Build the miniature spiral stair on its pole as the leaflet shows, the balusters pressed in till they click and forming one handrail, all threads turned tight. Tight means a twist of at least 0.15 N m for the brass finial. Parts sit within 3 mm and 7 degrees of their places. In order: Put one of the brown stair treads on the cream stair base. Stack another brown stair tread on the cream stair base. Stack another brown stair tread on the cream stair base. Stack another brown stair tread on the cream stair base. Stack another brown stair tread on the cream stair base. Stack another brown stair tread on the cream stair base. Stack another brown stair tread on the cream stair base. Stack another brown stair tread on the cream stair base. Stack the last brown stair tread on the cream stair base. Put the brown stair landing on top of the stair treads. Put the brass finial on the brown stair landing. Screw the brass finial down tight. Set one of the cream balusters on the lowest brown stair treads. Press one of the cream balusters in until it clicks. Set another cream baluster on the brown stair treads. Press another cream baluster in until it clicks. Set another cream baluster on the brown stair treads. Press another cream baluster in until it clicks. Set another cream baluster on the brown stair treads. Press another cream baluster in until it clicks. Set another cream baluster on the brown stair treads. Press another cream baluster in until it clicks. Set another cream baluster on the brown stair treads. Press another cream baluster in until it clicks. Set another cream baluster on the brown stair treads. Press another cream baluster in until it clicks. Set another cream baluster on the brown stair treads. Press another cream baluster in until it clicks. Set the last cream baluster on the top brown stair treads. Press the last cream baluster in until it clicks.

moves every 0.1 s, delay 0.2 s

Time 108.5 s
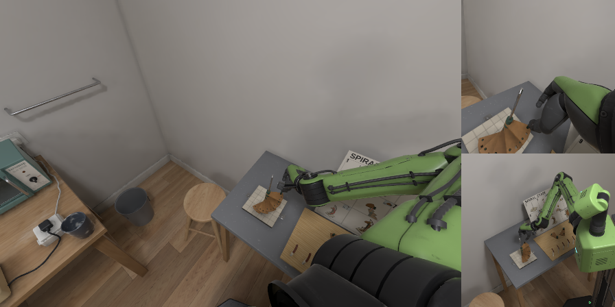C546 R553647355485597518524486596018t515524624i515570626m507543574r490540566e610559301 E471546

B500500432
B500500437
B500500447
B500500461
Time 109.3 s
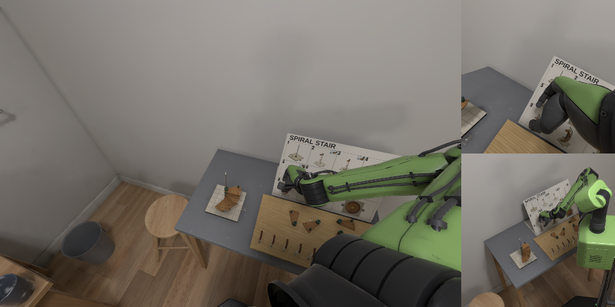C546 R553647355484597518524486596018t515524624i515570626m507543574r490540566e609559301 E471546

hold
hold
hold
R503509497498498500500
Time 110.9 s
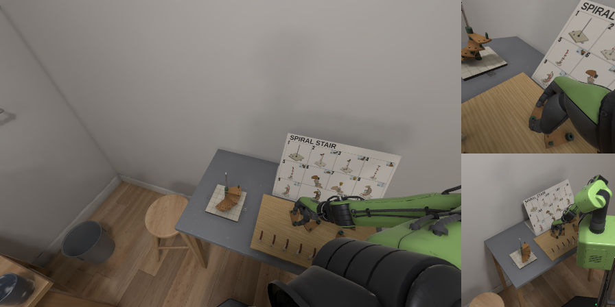C546 R568676334475596486493513599018t515524624i515570626m507543574r490540566e615570285 E471546

hold
R501502499501500502500
R501505499502500503500
R502508498504500504500
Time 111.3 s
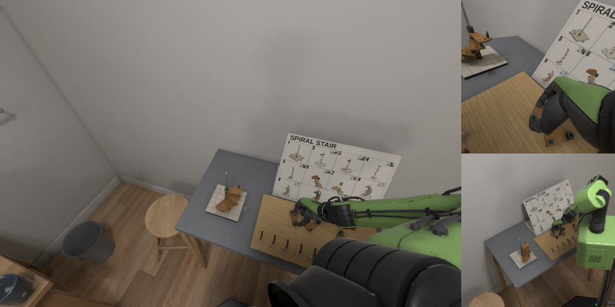C546 R568677334474596486493513599018t515524624i515570626m507543574r490540566e616570284 E471546

R501511498506500504500
R501514498507501503500
R500514499506501502500
R500511499504501501500
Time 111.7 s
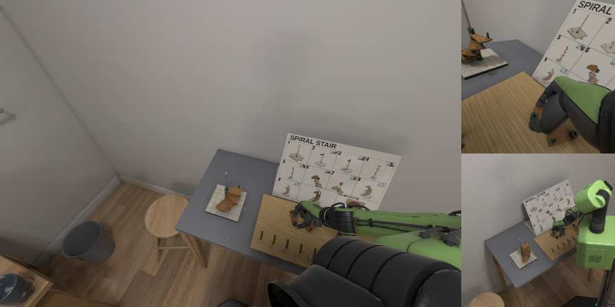C546 R569681334469595493493505600018t515524624i515570626m507543574r490540566e616580274 E471546

R500507500503501500500
R500504500
hold
hold
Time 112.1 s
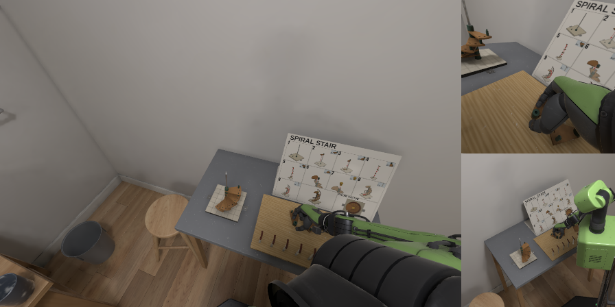C546 R569685334469595498494501600018t515524624i515570626m507543574r490540566e614587268 E471546

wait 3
Ri499499500
hold
Ri499499499
hold
hold
Rt500504500i500497500
Rt500505500
Rt500505500
Rt500505500i501496500
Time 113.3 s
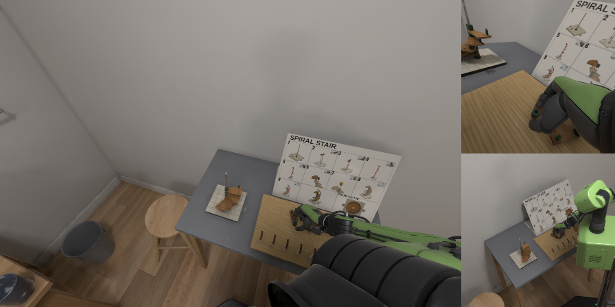C546 R569685333469595498494501600013t515527624i515567625m507543574r490540566e614587268 E471546

Rt500504500
Rt500504500i501496500
Rt500504500i500497500
Rt500504500i500497500
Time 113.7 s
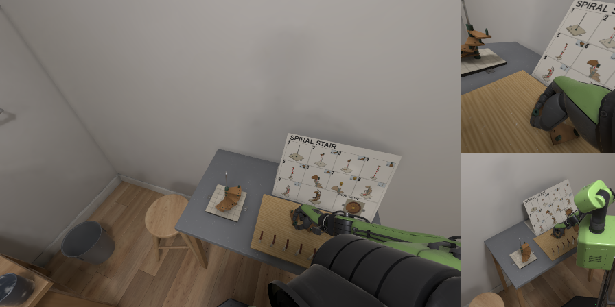C546 R569685333469595498494501600006t515532624i516563625m507543574r490540566e614587268 E471546

Rt500505500i500497500
Rt500501500i499500500
Rt500505498i500495498m500500499r500500499
Rt500509497i501491497m500500497r500500497
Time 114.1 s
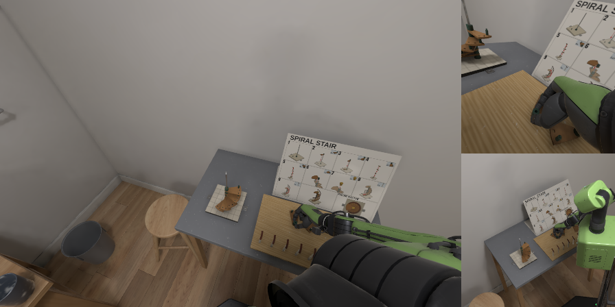C546 R569685333469595498494501600003t515534625i516562626m507543574r490540566e614587268 E471546

hold
Rt501509497m500500497r500500497
Ri501491498m500500497r500500497
Rt501509497m500500497
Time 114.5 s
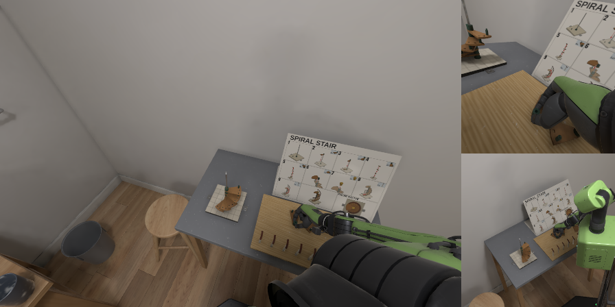C546 R569685333469595498494501600002t515535624i516561625m507543571r490540562e614587268 E471546

Rm500500497r500500497
R500499500
R500495500m500500497r500501497e500496500
R500489500e500489499
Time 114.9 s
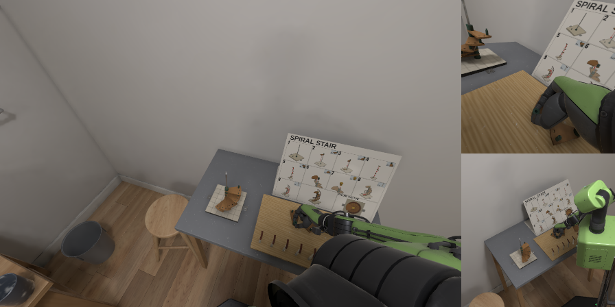C546 R569684334469595498494501600002t515535624i515560625m507543568r490540559e614587268 E471546

R500482499e500482500
R500476499m500500497r500501498e501475503
R500470499e503468508
R500472499e502470506
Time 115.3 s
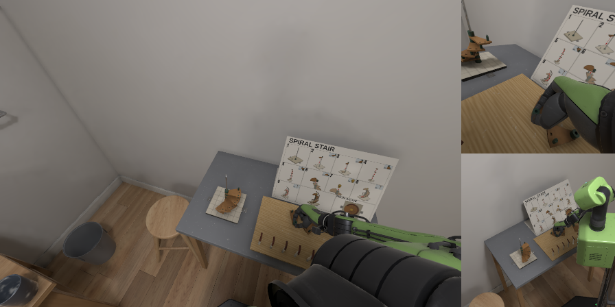C546 R569684334469595497494501600002t515535624i515561625m507544566r490541557e615586268 E471546

R500474499m500501499r500501500e501474503
R500476499e500477501
R500476499e500477500
R500475499e500476501
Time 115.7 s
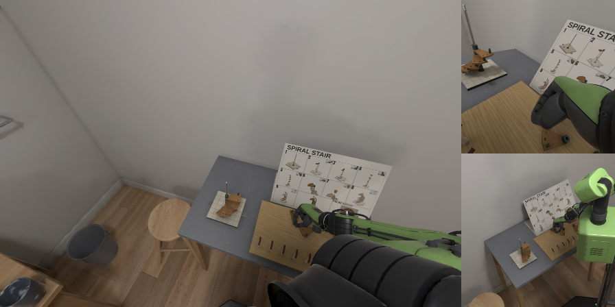C546 R569683334469595496494502600002t515535624i515561625m507544563r490543556e615585269 E471546

R500476499e500477500
R501479499e499481497
R501485499e498488493
R500492499e498494495
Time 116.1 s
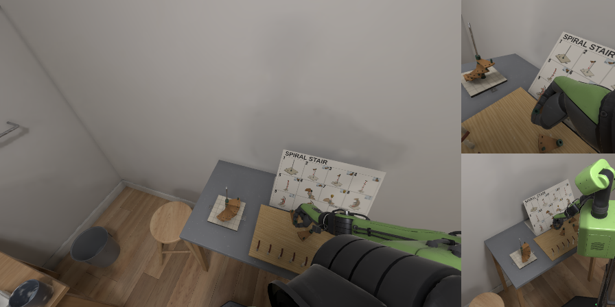C546 R569684334469595497494501600002t515535624i515561625m507545563r490543556e615586269 E471546

hold
hold
hold
hold
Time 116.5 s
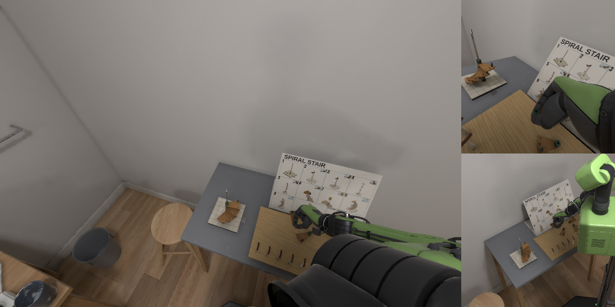C546 R569685333469595498494500600002t515535624i515561625m507545563r490543556e614587267 E471546

R498498506500505499500
R496496513500511498500
R494492521501519498500
R492489525501524497500
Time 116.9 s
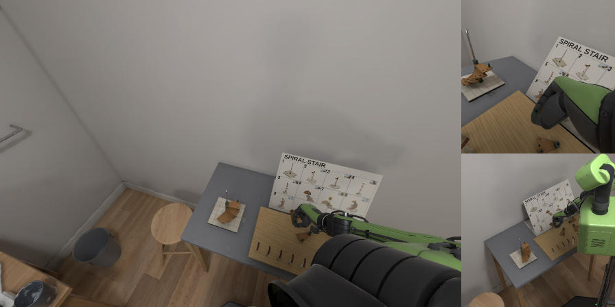C546 R568684336470595500502500600002t515535624i515561625m507545563r490543556e614588268 E471546

R493486525501526497500
R493483522502526498500
R494481518502527499500
R495479514501527499500
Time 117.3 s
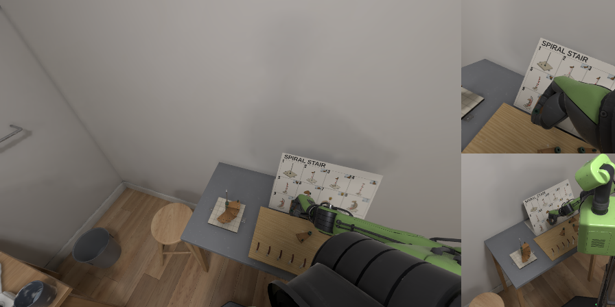C546 R566678346475596512538498593002t515535624i515561625m507545563r490543556e610596268 E471546

R496476510501527499500
R496474507501526500500
R496473503501526500500
R497472499501526500500
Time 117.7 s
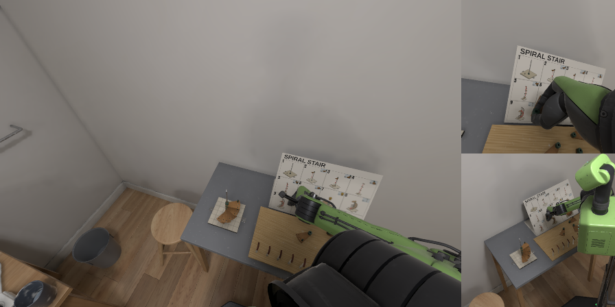C546 R564669351482596522570496571002t515535624i515561625m507545563r490543556e604604270 E471546

R498472495501525500500
R498475493501523501500
R498480493501517500500t501508498i502490497
R499487494500511500500
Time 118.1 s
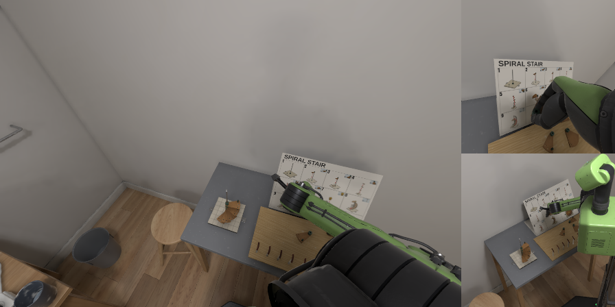C546 R563658350491595529591496541002t515535624i515561625m507545563r490543556e598610274 E471546

R500493497500506500500
hold
hold
hold
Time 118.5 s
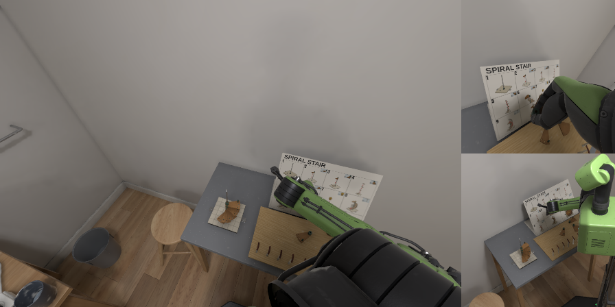C546 R563654348493595530595497531002t515535624i516560625m507545563r490543556e596612275 E471546

hold
hold
R500501501
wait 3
B500500503
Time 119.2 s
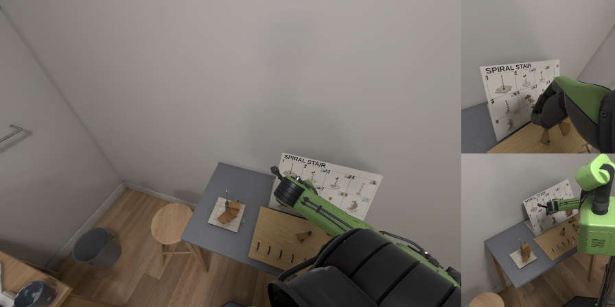C546 R563654349493595530595497531002t515535624i516560625m507545563r490543556e595612275 E471546

B500500514
B500500530
R498499501 B500500546
B500500558
B500500567
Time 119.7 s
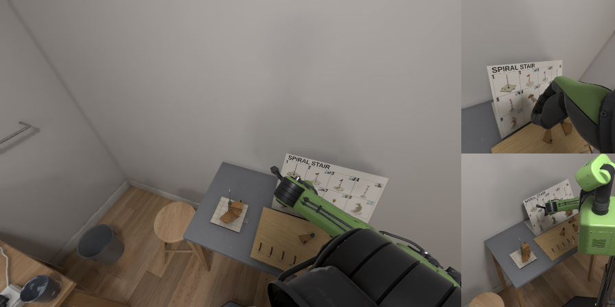C546 R563654349493595530595497531002t515535624i516560625m507545563r490543556e594612277 E471546

R499500500 B500500572
B500500573
R499500500500499500500 B500500571
B500500565
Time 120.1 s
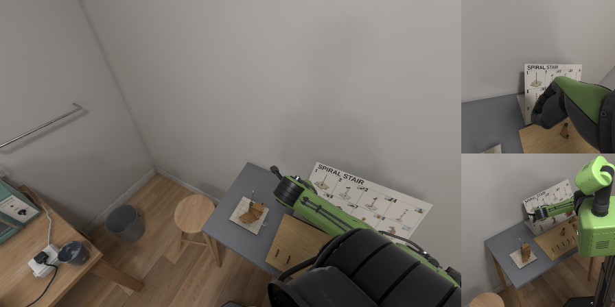C546 R563654349493595530595497531002t515535624i516560625m507545563r490543556e594612277 E471546

R500500499 B500500556
B500500543
B500500529
R501500499 B500500513
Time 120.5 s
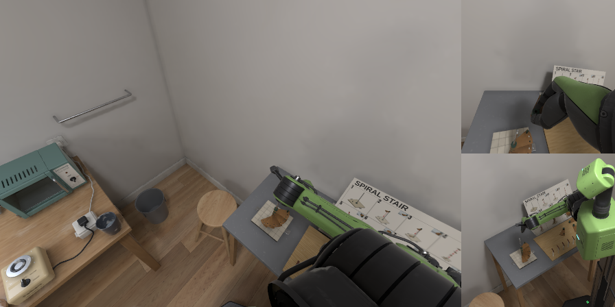C546 R563654349493595530595497532002t515535624i516560625m507545563r490543556e595612276 E471546

R502500499500501500500
hold
hold
hold
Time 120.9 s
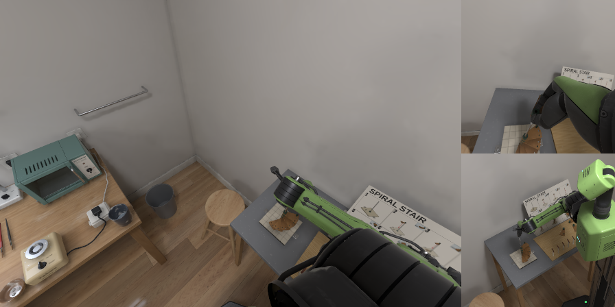C546 R563654349494595530595497531002t515535624i516560625m507545563r490543556e595612275 E471546

hold
R499504500500500501500
R498507500499501502500
R498508499
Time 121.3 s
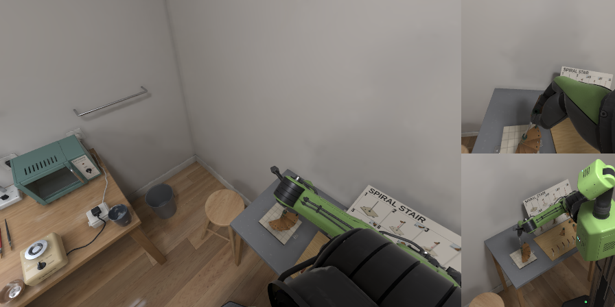C546 R563654349493595530595497531002t515535624i516560625m507545563r490543556e595612275 E471546

R498505499
R499503499500500501500
hold
Rt502508497i501491496m500501499
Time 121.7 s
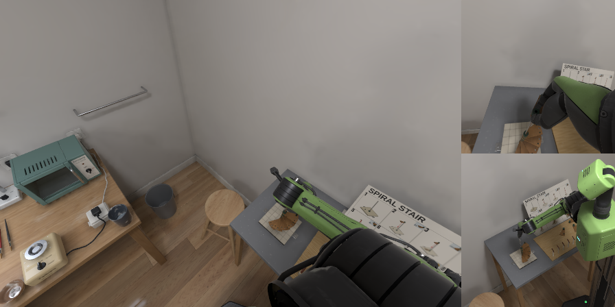C546 R562657349492595529595499531002t515535624i516560625m507545563r490543556e594614274 E471546

hold
R500501500
R500505500e499505500
R500510500e499511501
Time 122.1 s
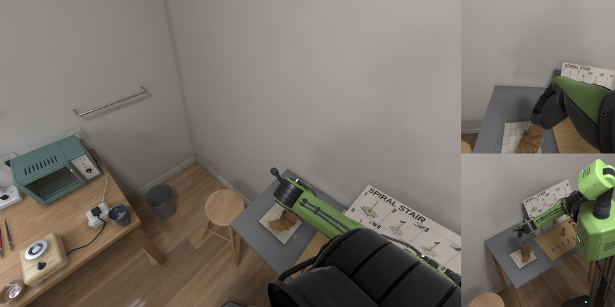C546 R562658349491595529595499530003t516534624i516559624m507545562r490543556e594614274 E471546

R499512500e499514501
R499508500e499510501
hold
hold
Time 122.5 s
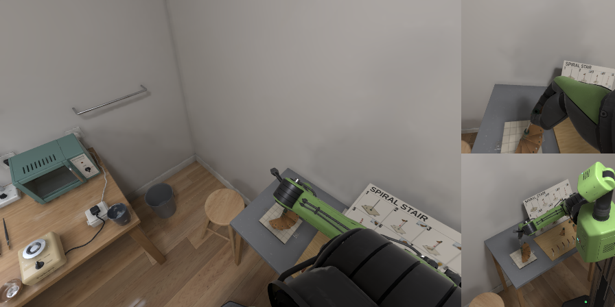C546 R562657349491595529595499530003t516534624i516560624m507545562r490543556e594614274 E471546

hold
R500502500
R500509500e500509500
R500517500e500518501
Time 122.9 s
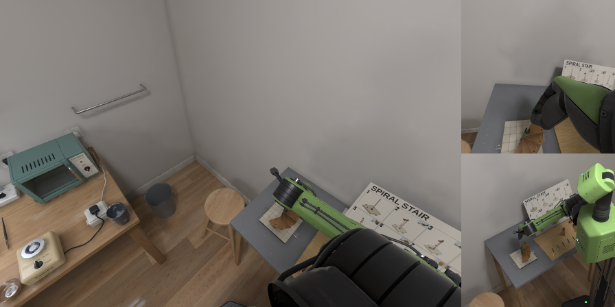C546 R562657349491595529595499530003t516535624i516560624m507545562r490543556e594614274 E471546

R500524500e499524500
R499527500e498524499
R499527500t499509498e498525499
R499525500e499524500
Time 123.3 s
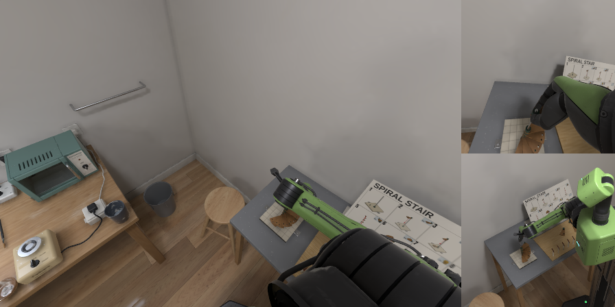C546 R562658349491595529595500530003t516534624i516560624m507545562r490543556e594615273 E471546

R499523500e499523500
R499522500e500523500
R500518500e500522502
R500510500e500515502
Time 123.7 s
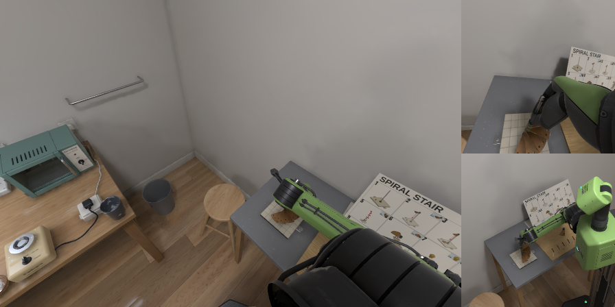C546 R562659349491595529595500531003t515534624i516560624m507545562r490543556e594615273 E471546

hold
hold
Rt502509498i501492498
hold
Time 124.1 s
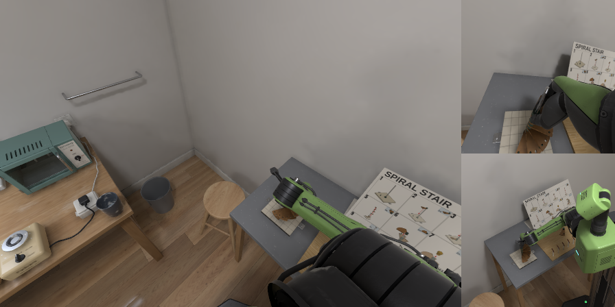C546 R562657349491595529595499530003t515534624i516560624m507545562r490543556e594614274 E471546

hold
R500501499500498500500
R499501499500497499500
hold
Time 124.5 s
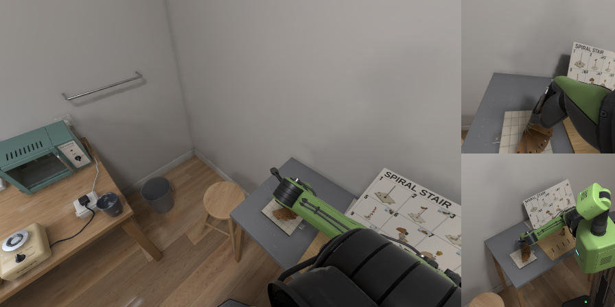C546 R562658349491595529595499531003t516535625i516560625m507545562r490543556e594614274 E471546

R500499500500499500500
hold
R500500500
hold
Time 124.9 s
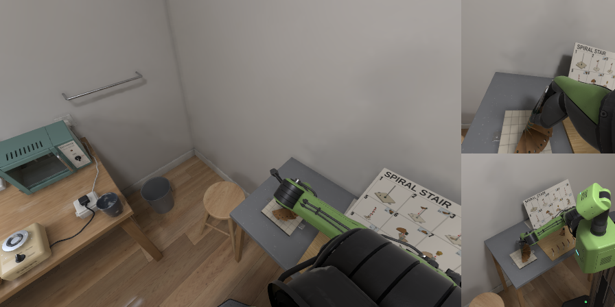C546 R562657348491595529594499533003t516535625i516560625m507545562r490543556e595613273 E471546

R500501500500498500500
R500501500500496499500
R500500500500496499500
R500500500500497499500
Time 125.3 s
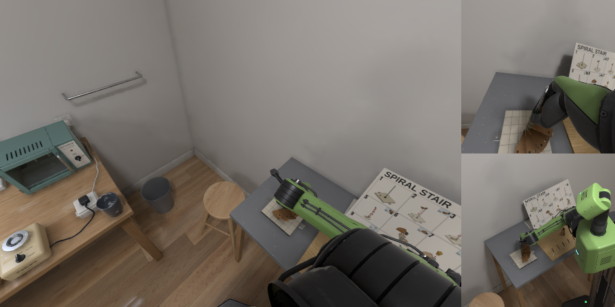C546 R562658349490595529593499536003t516535625i516560625m507545562r490543556e596612273 E471546

hold
hold
hold
R499503500
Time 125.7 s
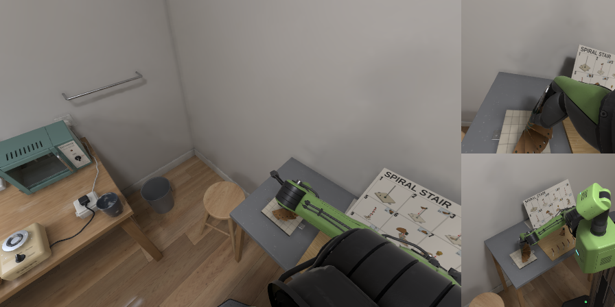C546 R562658349490595528592498539003t516535625i516560625m507545562r490543556e596612273 E471546

R499506500e500506500
R500506500e500507500
hold
hold
Rt500507498i501492498
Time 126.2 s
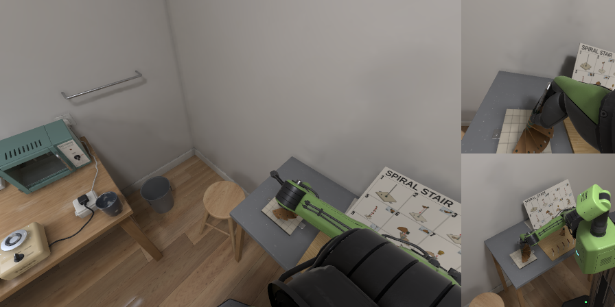C546 R562658349490595528592498538003t516535625i516560625m507545562r490543556e596612273 E471546

Rt500503499i501497499
Rt500499500i500501500
Rt500498500i500502500
Rt500497500i499503500
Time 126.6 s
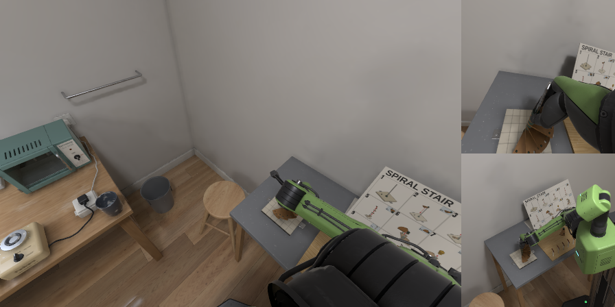C546 R562658349490595528592498538004t516534625i516561625m507545562r490543556e596612273 E471546

Rt500496500i499504500
Rt500491500i500507500m500499504r500499504
Ri500505500m500500505r500498506
Rm499499508r500497507
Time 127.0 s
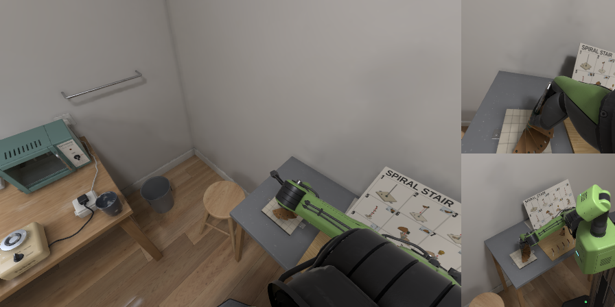C546 R562658349490595528592498538009t516531625i515565625m507545562r490543556e596612273 E471546

Ri500501500m499500506r500499505
Rr500500504
Rm500500502
Rm500500502r500500502
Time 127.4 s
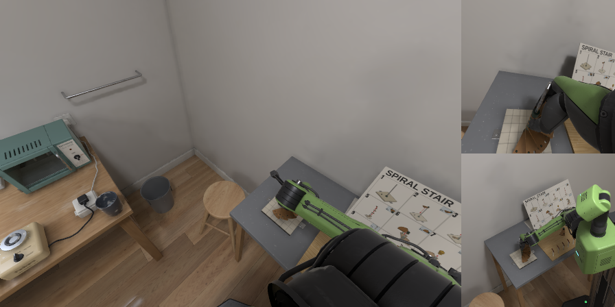C546 R562658349490595528592498538018t515524625i515569625m506544570r490540564e596612273 E471546

Rm500500502
Rm500500502
R500500499
R501494494501500499500
R503486488502500498500m500500501
R504481484502500497500
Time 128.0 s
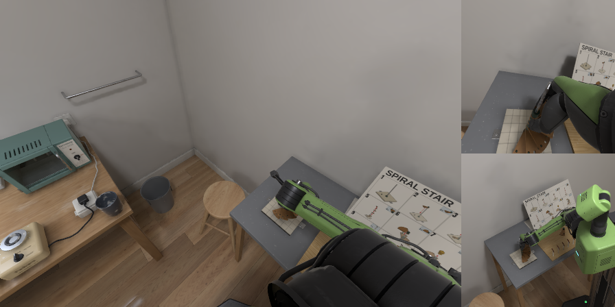C546 R562657348491595529592497538018t515524625i515569625m506544573r490540566e597611273 E471546

R504482484502501497500
R502488490
R501495496
hold
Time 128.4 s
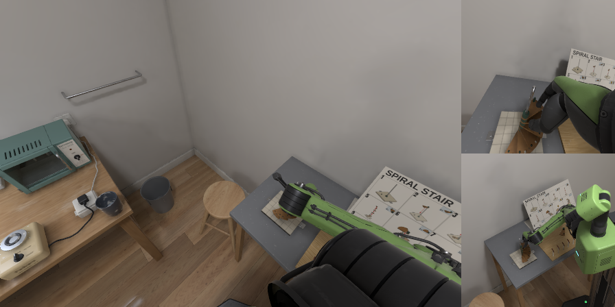C546 R564650342494595531592493538018t515524625i515569625m506544574r490540566e602605273 E471546

hold
hold
B500500495
B500500484
B500500470
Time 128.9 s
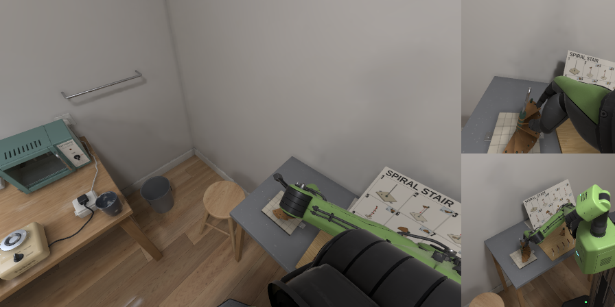C546 R564650342495595532592493537018t515524625i515569625m506544574r490540566e603605273 E471546

R501500499500500500500 B500500457
B500500445
R501500499 B500500436
B500500429
